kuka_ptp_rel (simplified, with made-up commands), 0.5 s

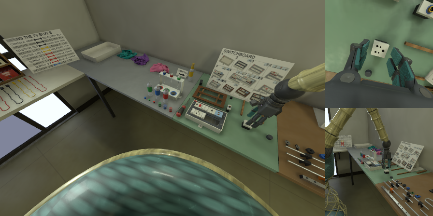R joints 149 16 -8 121 -19 -28 107, 609 -364 77, 0 1 -100, 97 -25 0, 56. Torso joints 579. Base. Camera 122 22 602, 60 20 -77, 31 -95 0

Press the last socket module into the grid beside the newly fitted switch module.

PTP_REL {A1 -1.75, A2 0.59, A3 -0.58, A4 -0.34, A5 -0.37, A6 1.60, A7 -0.50}
